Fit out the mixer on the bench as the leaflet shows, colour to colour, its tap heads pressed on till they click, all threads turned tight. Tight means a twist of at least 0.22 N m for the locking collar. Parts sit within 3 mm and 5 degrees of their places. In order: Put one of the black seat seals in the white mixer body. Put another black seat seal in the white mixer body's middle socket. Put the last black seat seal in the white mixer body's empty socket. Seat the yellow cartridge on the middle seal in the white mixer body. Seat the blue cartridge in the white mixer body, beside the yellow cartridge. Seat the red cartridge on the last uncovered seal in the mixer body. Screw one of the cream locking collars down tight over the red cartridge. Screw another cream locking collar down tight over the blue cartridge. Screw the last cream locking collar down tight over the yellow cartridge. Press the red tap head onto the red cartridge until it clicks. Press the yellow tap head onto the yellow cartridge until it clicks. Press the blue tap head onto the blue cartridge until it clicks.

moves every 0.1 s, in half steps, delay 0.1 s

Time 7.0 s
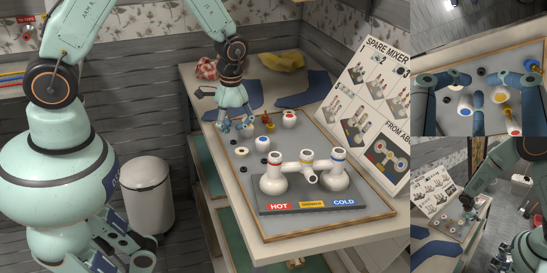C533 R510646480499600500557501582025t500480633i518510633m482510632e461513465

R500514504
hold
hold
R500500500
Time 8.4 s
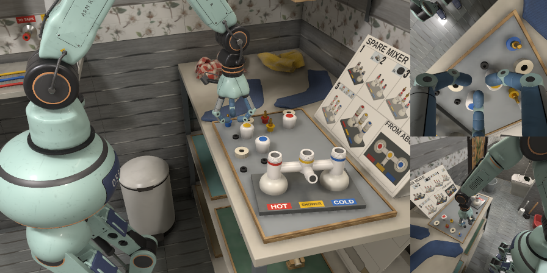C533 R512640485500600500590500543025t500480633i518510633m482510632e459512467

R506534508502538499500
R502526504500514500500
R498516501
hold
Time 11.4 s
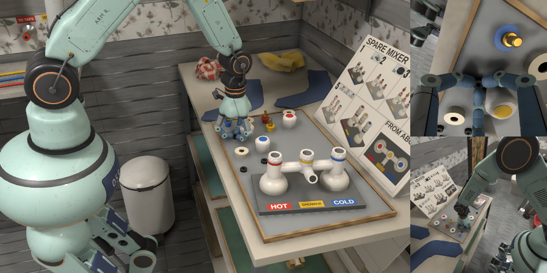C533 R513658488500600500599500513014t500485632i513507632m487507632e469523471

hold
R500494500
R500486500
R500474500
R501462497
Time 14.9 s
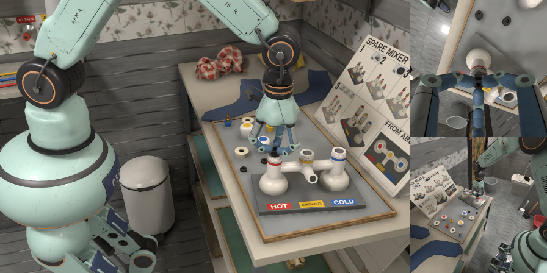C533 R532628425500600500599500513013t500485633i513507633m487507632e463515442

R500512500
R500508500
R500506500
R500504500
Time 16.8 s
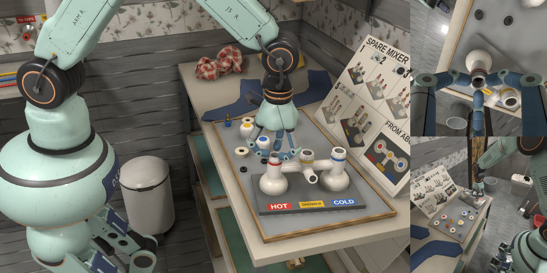C533 R532630425500600500599500513025t500480633i518510633m482510633e464516441

R471494538500548500500
R459514553500568500500
R451536561500578500500
R451548561500580500500
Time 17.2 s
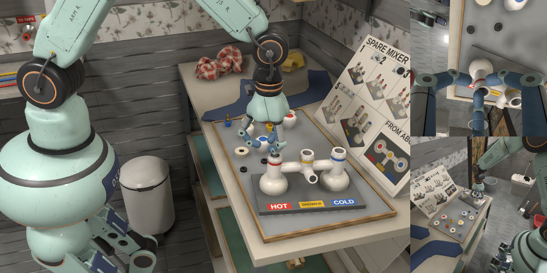C533 R526629433500600500598500480025t500480633i518510633m482510633e460512445

R454554557500576500500
R463556544501558502500
R475552532501540502500
R488540517502524499500
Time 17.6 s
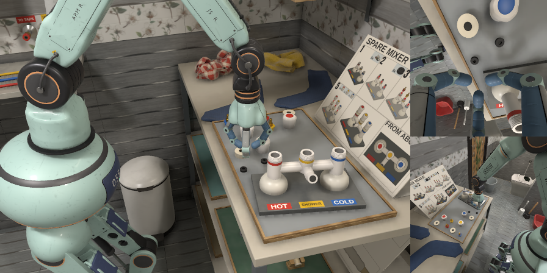C533 R516642445500600499572500430025t500480633i518510633m482510633e462513450

R496524506
R498512501500502500500
R500506500
hold
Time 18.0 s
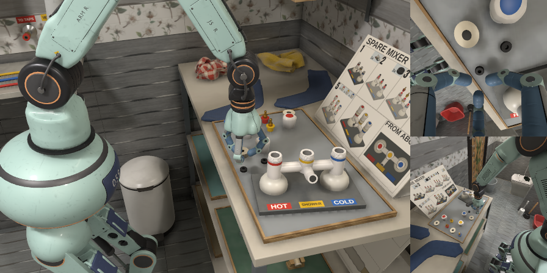C533 R515647447500600500566500425025t500480633i518510633m482510633e464514450

hold
hold
R502516499
R502532499
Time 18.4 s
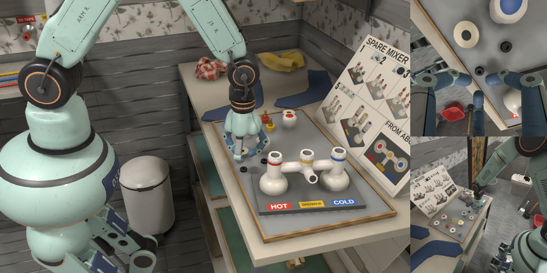C533 R515648447500600500567500425025t500480633i518510633m482510633e464515450

R502540499
R502538499
R500528500
R500518500
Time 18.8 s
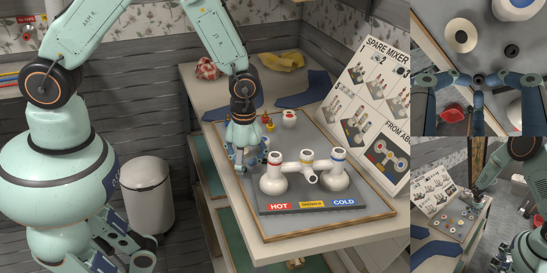C533 R516656447500600500567500425025t500480633i518510633m482510633e469519450

R500510500
R500506500
hold
hold
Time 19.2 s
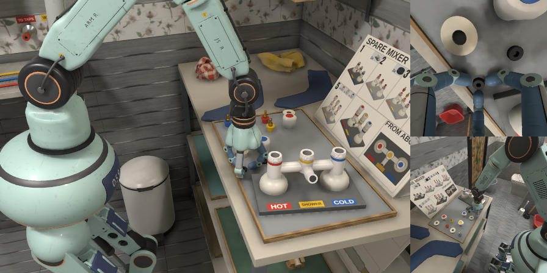C533 R516658447500600500567500425025t500480633i518510633m482510633e471521450

Rt500506500i496498500m504498500
hold
Rt500506500i496498500m504498500
Rt500504500i495497500m505497500
Rt500501500m502499500
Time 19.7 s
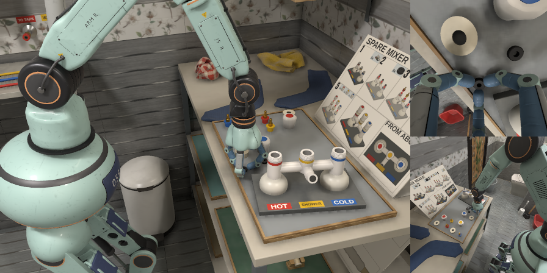C533 R516658447500600500567500425016t500485633i514508633m486508633e471521450

Rt500500499i498499499m502499499
Rt500502497i497498496m504498496
Rt500502498i497499497m503498497
hold
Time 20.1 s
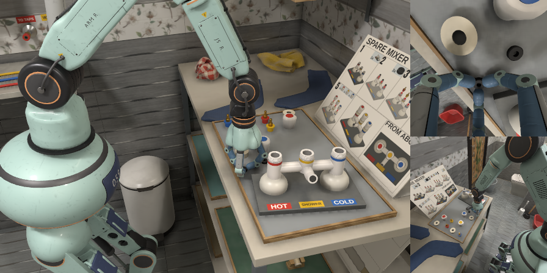C533 R516658447500600500567500425014t500486632i513507632m487508632e471521450

hold
R500496500i498498499m503498499
R500488500t500503499i497497499
R502474499
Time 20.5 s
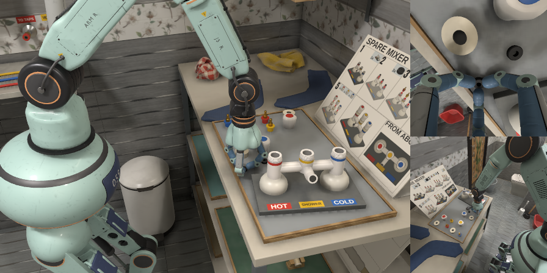C533 R516657447500600500567500425013t500486632i513508632m487507632e470521450

R504462498
R508450494t500502499i498498499m502499499
R515440491i498498498
R528432485
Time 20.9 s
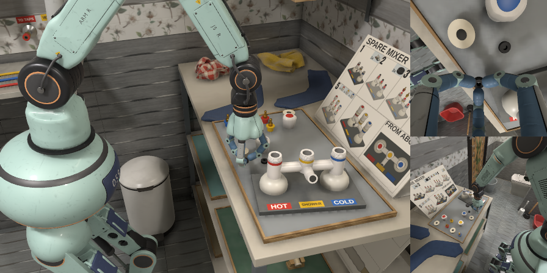C533 R517646446500600500567500425013t500486632i513507633m487507633e464515450

R543428478
R554430470
R561438465
R566446462
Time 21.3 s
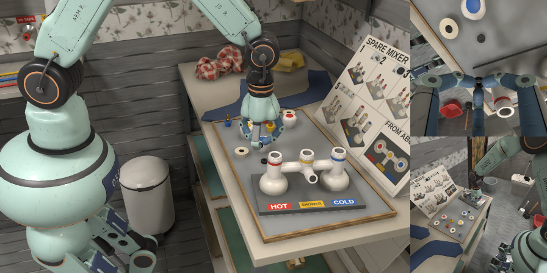C533 R527632440500600500567500425013t500486632i513507632m487507633e462513448

R570452460
R573458459
R573468457
R566486462
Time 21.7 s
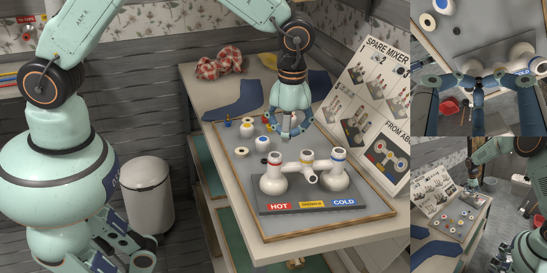C533 R542622431500600500567500425013t500486632i513507632m487507633e466517445

R554502470i498497498m502498498
R532512483m503498498
R510516493m502498498
R502512499m502499499
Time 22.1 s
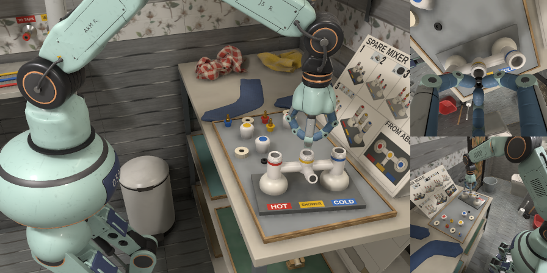C533 R551623426500600500567500425013t500486633i513507632m487507632e473525441

R500508500
hold
hold
hold
R498508501
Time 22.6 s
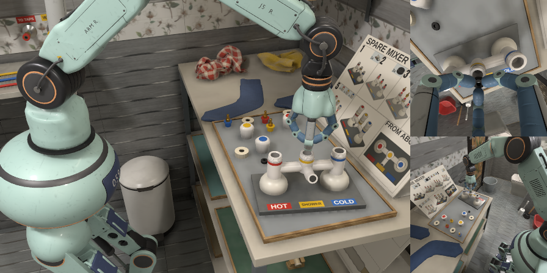C533 R551624426500600500567500425013t500486633i513507632m487507632e474525441

R496518500
R497522499
R500520500
R500514500
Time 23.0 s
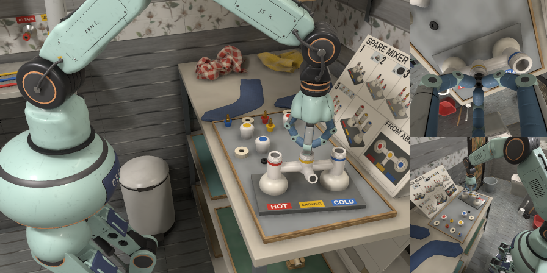C533 R551628426500600500567500425013t500486633i513507632m487507632e474526441

R500510500
R500508500
R500506500
R500504500
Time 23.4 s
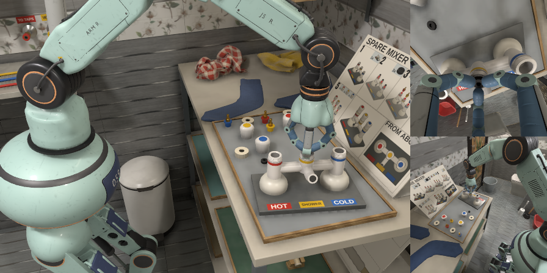C533 R551630426500600500567500425013t500486633i513507632m487507632e475527441

Ri498499499m501498499
hold
hold
Rt500501499i499499499m501499499
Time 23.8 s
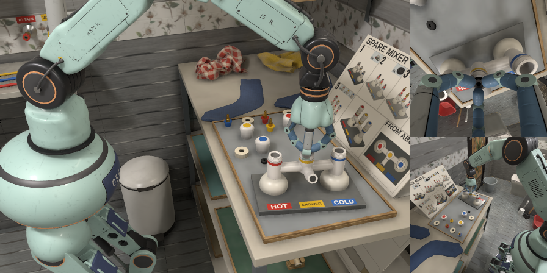C533 R551630426500600500567500425013t500486633i513507632m487507632e475527441

Rt500501500i500499500m501500500
Rt500498500i502501500m498501500
Rt500495500i504502500m496502500
Rt500494500i505503500m495503500
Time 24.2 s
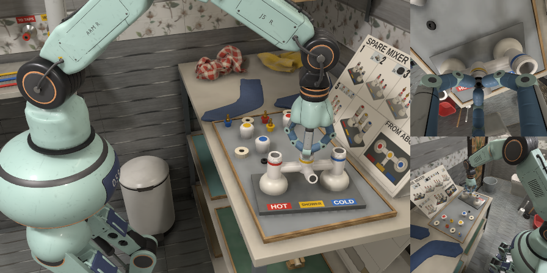C533 R551630426500600500567500425014t500485633i514507632m487507632e475527441

hold
Ri502502500
hold
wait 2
R499492503
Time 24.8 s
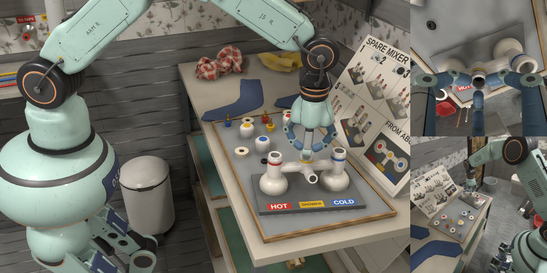C533 R551630426500600500567500425025t500480633i518510632m482510633e475527441

R496482506
R485478520500502500500
R472480540
R459496559500504500500
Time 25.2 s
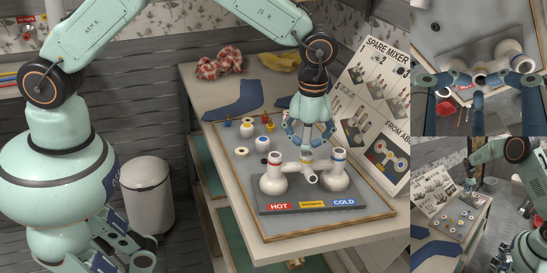C533 R549627429500600500566500425025t500480633i518510632m482510633e472523443

R449514570501506502500
R446530574501506502500
R449538570500504500500
R455550563500504500500
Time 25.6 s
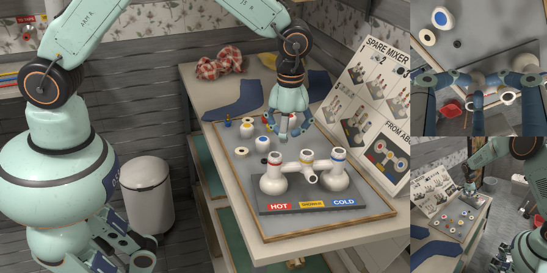C533 R540630442500600500563500423025t500480633i518510632m482510633e468518448

R460560556
R472564540503502501500
R485560520
R493544508500502500500
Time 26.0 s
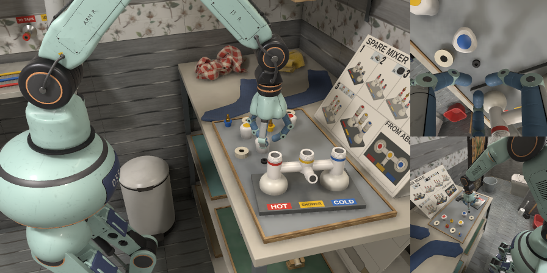C533 R531642454500600500562500421025t500480633i518510632m482510633e469519453

R499526503
R500514500
hold
hold
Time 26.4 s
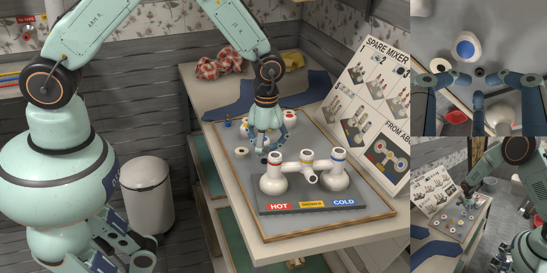C533 R531649455500600500561500421025t500480633i518510632m482510633e472522454

R500500500
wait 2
R502514499
R502528499
R503532501
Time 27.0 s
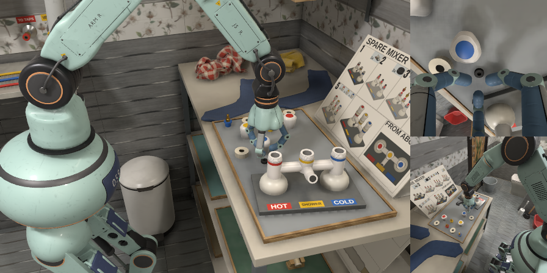C533 R531650455500600500561500421025t500480633i518510632m482510633e473523454

R503530501
R500524500
R497518499
R500508500
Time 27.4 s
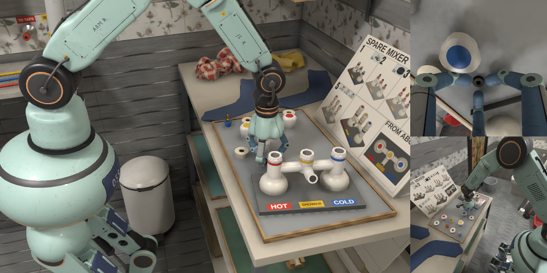C533 R531657455500600500561500421025t500480633i518510632m482510633e476527454

R500504500
hold
Rt500506500i496498500m505498500
hold
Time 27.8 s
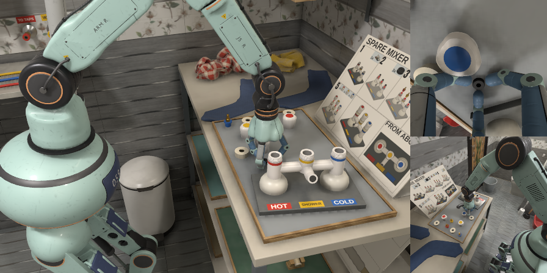C533 R531658455500600500561500421025t500480633i518510632m482510633e477528454

Ri496498500
Rt500504500i496498500m504497500
Rt500499500i496498500m500499500
Rt500500499i498499499m502498499
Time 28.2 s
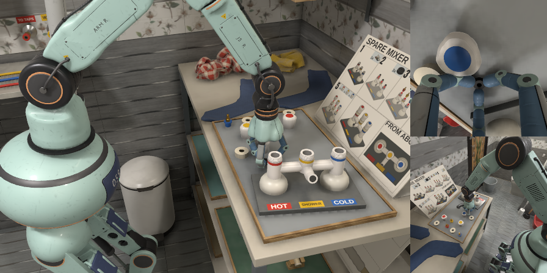C533 R531658455500600500561500421015t500485633i514508633m486508633e476528454

Rt500502498i497498497m504498497
Rt500502498m504499497
Ri498499499
hold
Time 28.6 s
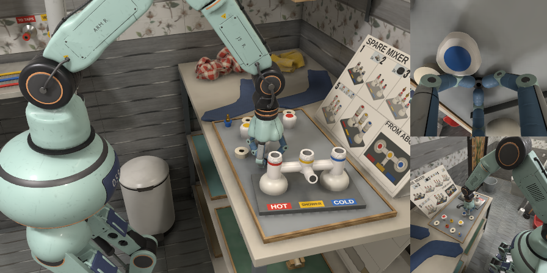C533 R531658455500600500561500421013t500485632i513507632m487507632e476528454

hold
R500496500i498499499m502498499
R502488499
R504474498i498499498
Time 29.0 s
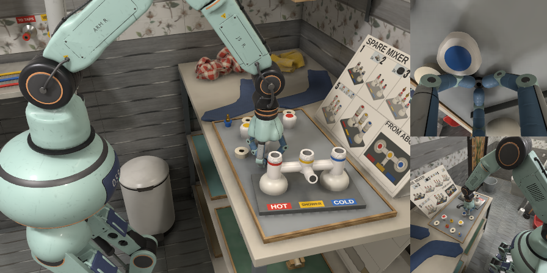C533 R531657455500600500561500421013t500485632i513507632m488508632e476527454

R507460497
R516448488
R528442480
R542438471
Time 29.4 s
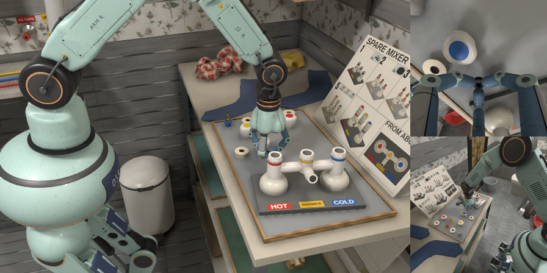C533 R533649454500600500561500421013t500485632i513507632m488507632e473524453

R554436464
R563438455
R566442453
R569446450
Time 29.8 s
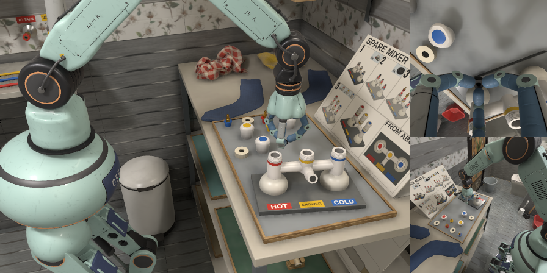C533 R544635446500600500561500421013t500485632i513507632m488507632e473523450

R571452449
R571458449
R574464450
R566478453
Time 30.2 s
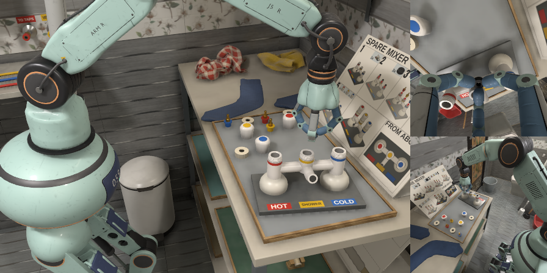C533 R559624435500600500561500421013t500485632i513507632m488507632e478531445

R555494461
R534508477
R514516491
R504512498
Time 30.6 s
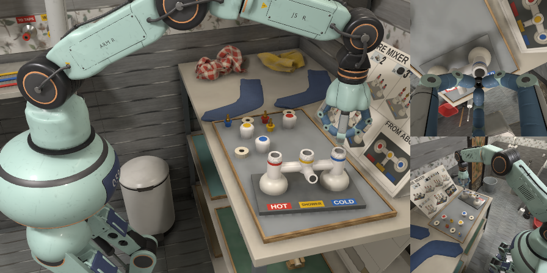C533 R570622426500600500561500421013t500485632i513507632m488507632e486544441

R500506500i499498499m501498499
hold
hold
hold
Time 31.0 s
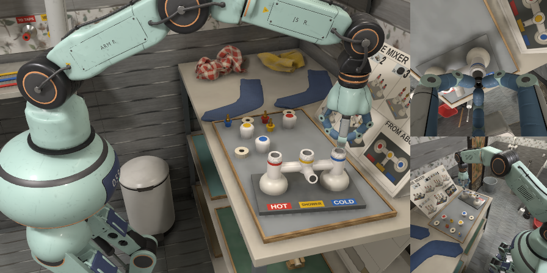C533 R570624426500600500561500421013t500485632i513507632m487507632e486545441

R498510501
R496520500
R497522499i498498499m502498499
R499518498
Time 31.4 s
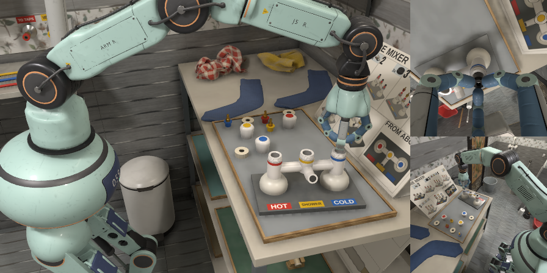C533 R570627426500600500561500421013t500485632i514506632m487506632e486545440

R500516500
R500512500t500502499
R500508500
R500508500
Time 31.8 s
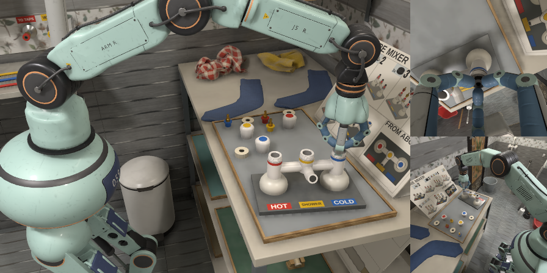C533 R570629426500600500561500421013t500485632i514506632m487506632e487546440

hold
hold
hold
Rt500501499i499499499m501499499
Rt500500499i499500500m501500500
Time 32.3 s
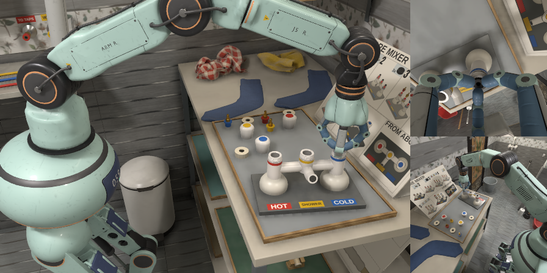C533 R570631426500600500561500421013t500485632i514506632m487506632e487546440

Rt500498500i502501500m498501500
Rt500495500i504502500m496502500
hold
Ri503503500m496503500
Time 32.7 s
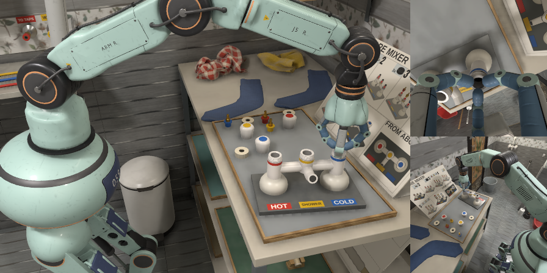C533 R570630426500600500561500421018t500482632i515507632m485507632e487546440

hold
Ri501502501
Rt500500501
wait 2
R499490503502498499500t500502499i498499499m502500499
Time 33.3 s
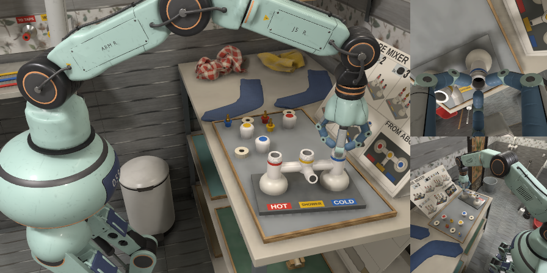C533 R570630426500600500561500421024t500480633i518510633m482510632e487546440

R495482509502496499500t500503498i496498497m504498498
R486482531500490500500t500501499i498499499m501500500
R476488558500480500500t500500501i500500501m500500501
R465496581500472500500
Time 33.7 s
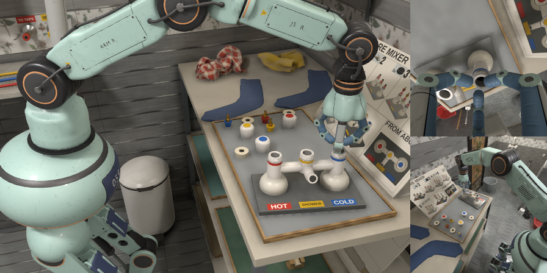C533 R569628429501600500564500423019t500482631i515509631m485509631e485543442

R459506592500468500500
R458512597501466502500
R458516599501466502500
R457520600500466500500
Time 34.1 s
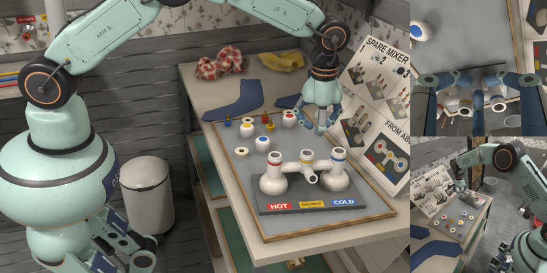C533 R560629451500600500582500443021t500481633i516509633m484509632e479531453

R457522600500466500500
R458524597501466502500
R459524597501466502500
R459528597500466500500
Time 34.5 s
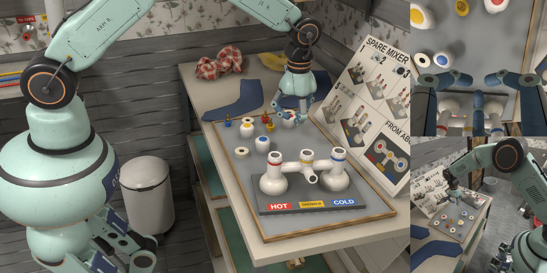C533 R552633470500600500593500463022t500481633i516509633m484509632e477528461

R462530593500468500500
R467532580501472502500
R473530564503478501500
R483526539502486499500
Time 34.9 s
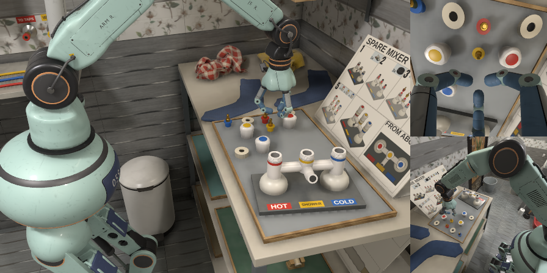C533 R543640490500600499599500486022t500481633i516509633m484509632e475529470

R491520518500492500500
R496514506
R501506502
hold
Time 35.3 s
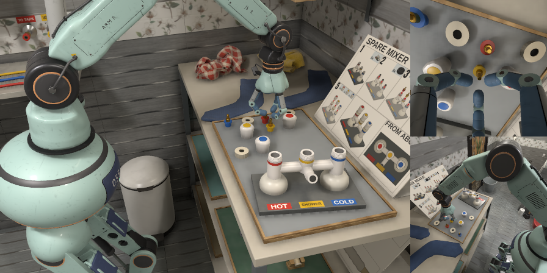C533 R541644496500600500600500493022t500481633i516509633m484509632e475530474

hold
hold
R502514499
R502528499
R501534497
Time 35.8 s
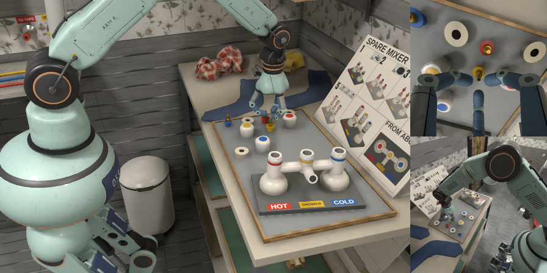C533 R541646496500600500600500493022t500481633i516509633m484509632e476531474

R499532498
R500524500
R500516500
R500510500
